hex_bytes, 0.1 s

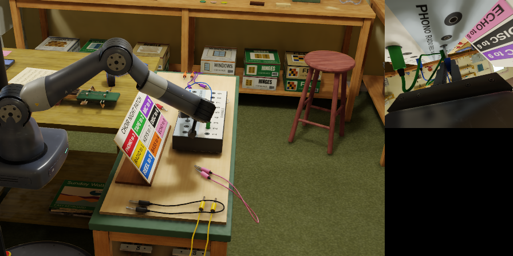R 7 870 1663, -22 45 87, -97 -1 -24, 13. Base. Camera 998, 1 49 87, 100 -2 0

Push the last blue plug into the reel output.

8117FE807800800800FFF800800800
